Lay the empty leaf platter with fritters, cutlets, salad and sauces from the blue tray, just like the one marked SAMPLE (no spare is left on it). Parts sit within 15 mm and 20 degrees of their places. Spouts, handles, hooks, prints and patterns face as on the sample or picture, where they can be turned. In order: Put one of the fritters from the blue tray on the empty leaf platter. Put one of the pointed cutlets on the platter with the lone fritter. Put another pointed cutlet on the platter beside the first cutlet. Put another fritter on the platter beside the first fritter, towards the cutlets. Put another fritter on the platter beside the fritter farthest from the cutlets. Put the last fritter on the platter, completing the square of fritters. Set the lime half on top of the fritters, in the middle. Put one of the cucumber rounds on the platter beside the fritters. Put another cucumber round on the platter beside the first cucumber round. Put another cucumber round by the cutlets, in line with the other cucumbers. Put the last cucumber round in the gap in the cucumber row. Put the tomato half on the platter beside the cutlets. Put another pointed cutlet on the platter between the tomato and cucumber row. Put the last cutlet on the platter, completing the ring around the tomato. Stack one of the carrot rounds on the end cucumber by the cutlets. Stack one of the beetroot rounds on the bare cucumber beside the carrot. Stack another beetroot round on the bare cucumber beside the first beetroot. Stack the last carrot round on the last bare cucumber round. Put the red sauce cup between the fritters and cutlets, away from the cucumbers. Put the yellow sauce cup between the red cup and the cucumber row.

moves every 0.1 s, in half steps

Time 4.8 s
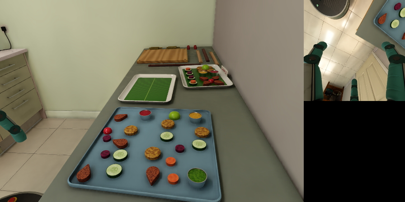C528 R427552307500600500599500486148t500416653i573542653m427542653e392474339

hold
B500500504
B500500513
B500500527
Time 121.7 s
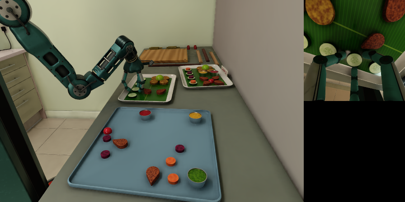C528 R475603487500600500470500405049t500467652i528516653m472516653e419581448

R500478498
R497460490500504500500
R494450472500512500500t500502500i497498499m503498499
R488454437500530500500t500505500i496498499m504498499
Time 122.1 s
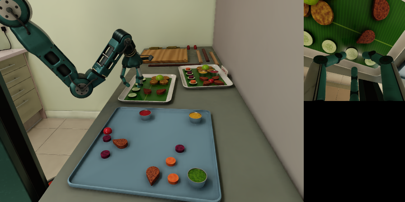C528 R474595484500600500464500407046t500468652i527516652m473515652e421580448

R481468401500546500500i496498500
R476486379500556500500t500502499i497498499m503498499
R473496371500558500500t500504499i493496498m507496498
R473500369498560502500t500501500i499499500m501500500
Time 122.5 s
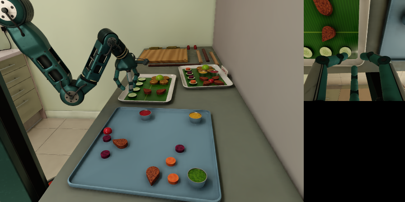C528 R469592459501600501431501427034t500473651i521512651m479512651e415584439

R473500371498560502500t500503499i497498499m503498499
R475502371498560502500t500499501i503502502m497502502
R475502369498560500500
R475502369498560500500
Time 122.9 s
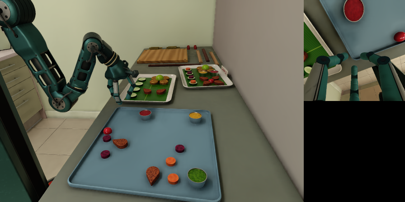C528 R464592433501600501407501463038t500473652i523513653m477514653e408586431

R473502369498560500500i501501500m499501500
R475502373498558500500
R476506379498556502500
R481510399498546502500
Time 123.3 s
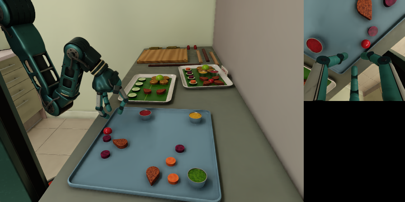C528 R459592408500600501400500502039t500472652i524514652m476514652e405587425

R485514421496536500500
R491516453496522500500
R496516476498512500500
R499510492
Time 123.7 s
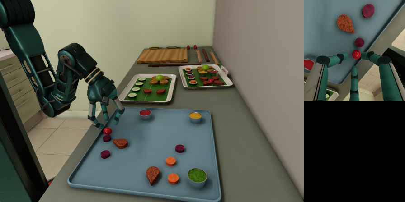C528 R457595399501600500401501517039t500472652i524514652m476514652e402587423

hold
hold
R500500500
R500502500
R500514500
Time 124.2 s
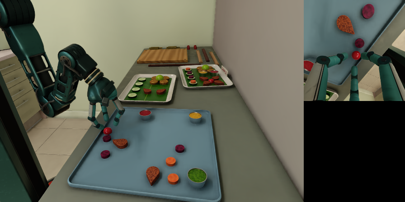C528 R457596399501600500401501516039t500472652i524514652m476514652e402587424

R500528500
R500532500
R500528500
R500522500
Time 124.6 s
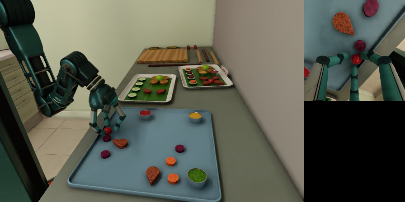C528 R457602399500600500401500516039t500472652i524514652m476514652e398588426

R500516500t500503500i498499500m502499500
R500508500t500505500i496497500m504498500
Rt500505500m504498500
Rt500505500i496498500m504498500
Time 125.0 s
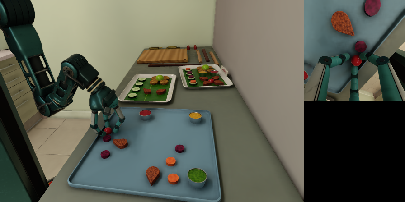C528 R457603399501600500401501516031t500478652i521512653m479512653e396588427

R500502500500500502500t500505500i498499500m502499500
Rt500505500i500500499m500500499
Rt500505500i500500499m500500499
Rt500505500
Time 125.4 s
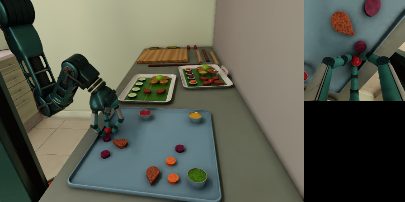C528 R457603399500600500401500516027t500484652i521512652m479512652e397588427

Rt500505500
Rt500501500
R500502500500500500500t500502498i496498498m505497498
Rt500502498i495497498
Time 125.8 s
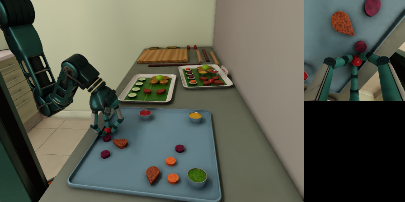C528 R457603399500600500401500516025t500486652i521512652m479512652e396588427

R500500500t500503499
R500492500t500503499
R500480502i496498499
R505462508500496500500
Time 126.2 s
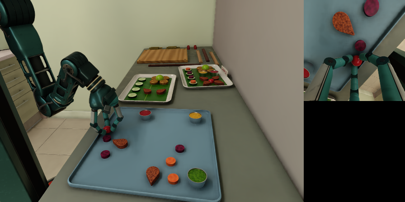C528 R457601399500600500401500516024t500486652i520512652m480512652e397588426

R511448519500488500500
R527452548500470500500
R543464579500450500500i496498499
R555480601500440500500
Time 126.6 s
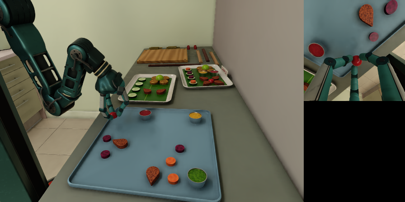C528 R464592410500600499400500491024t500486652i520512652m480512652e406586424

R559492606500436500500
R559500608502434500500
R559502608502434500500
R559500608502434500500
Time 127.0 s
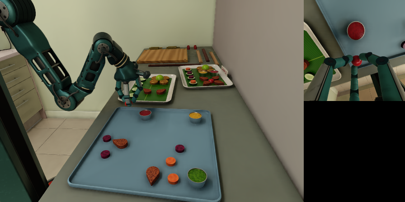C528 R476592433500600499415499447024t500486652i520512652m480512652e416584428

R559500608502434500500
R559500608502434500500
R559502608502434500500
R557506604502436500500
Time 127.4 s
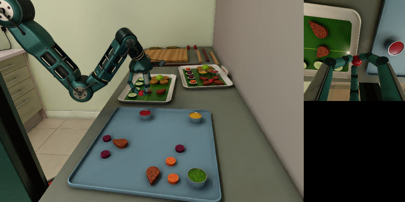C528 R488592455499600499448499414024t500486652i520512652m480512652e428578435

R555510599502440498500i495499498m505498499
R546518581504450498500
R534524562502464500500
R520524535502480500500
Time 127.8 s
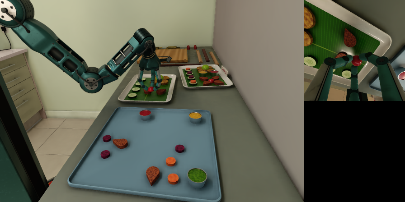C528 R496596470499600499478499402023t500486652i520511652m480512652e436572442

R509518515502490498500
R502512502i495499498m505499498
Ri495499498m505499498
Rt500502499i495499498m505499498
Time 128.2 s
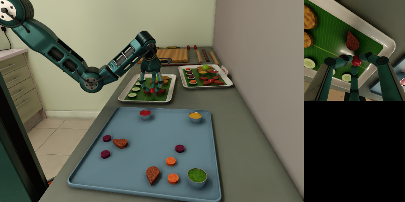C528 R497598471500600500480500402023t500486652i520511652m480512652e436572443

Ri495499498m505499498
Ri495499498m505499498
R500510500i495499499m505499499
R500520500i495499499m505499499
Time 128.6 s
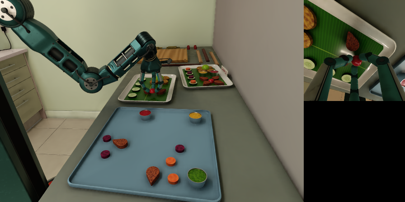C528 R497599471500600500480500402023t500486652i520511652m480512652e436572443

R500522500i495499498m505499498
R500518500i495499498m505499498
R500514500i495499498m505499498
R500510500t500502499i497499499m504499499
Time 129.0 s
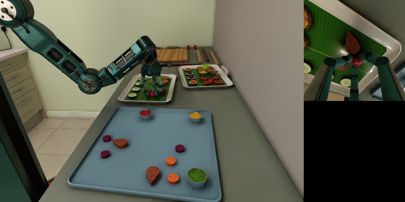C528 R497603471500600500480500402023t500486652i520511652m480512652e435574442

R500506500t500501500i499500500m501500500
Rt500499500i501500500m499500500
Rt500498500i501501500m499501500
Rt500498500i502501500m498501500
Rt500497500i502501500m498501500
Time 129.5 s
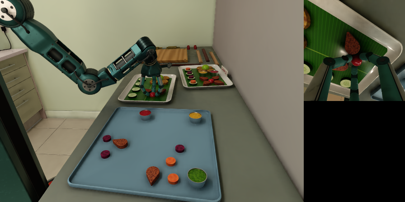C528 R497603471500600500480500402027t500484652i521512652m478512652e434574442

Rt500493500i505503500m495503500
Rt500490500i504502500m496502500
Ri502501500m498501500
Rt500495500i499499500m501499500
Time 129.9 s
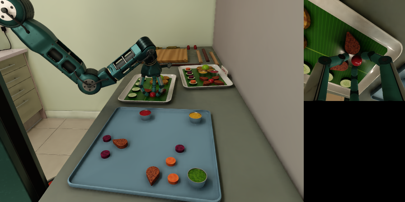C528 R497603471500600500480500402039t500475652i525515652m474515652e434574442

hold
hold
R500490500
R500478498
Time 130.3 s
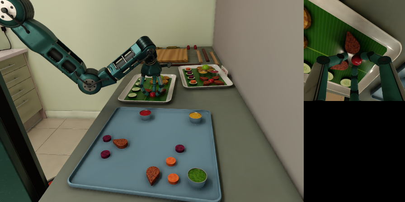C528 R497602471500600500480500402038t500473652i524514652m476514652e435574442

R497458488500504500500
R492448472500510502500t500496500i503502500m497502500
R482452435500524502500t500494500i505503500m495503500
R471470400500536500500
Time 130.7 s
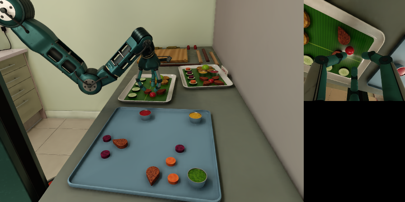C528 R494593462500600500469500405046t500468652i527516652m473516652e436573440

R464486376500544500500
R461496370500548502500
R461500368498548502500
R461502368498548500500
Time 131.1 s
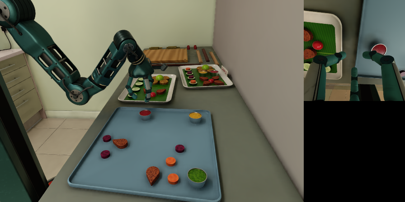C528 R486591435500600500439501420050t500467652i529517652m471517652e428578429

R463502368498548500500
R463500370498548502500
R463500368498548502500
R463500370498548500500
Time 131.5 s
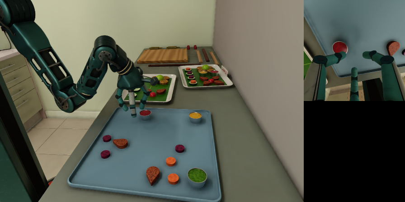C528 R479592408500600501416500446050t500467652i529517652m471517652e422580419

R463504372498546500500
R464506380498544500500
R471510400498536500500
R479512423498528500500
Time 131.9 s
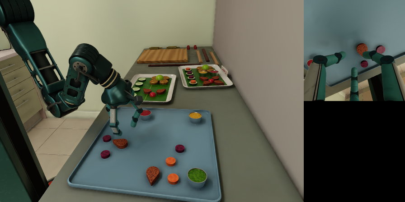C528 R472593385500600500404500472050t500467652i529517652m471517652e417580410

R487514453498518500500
R494514476
R497510492500502502500
hold
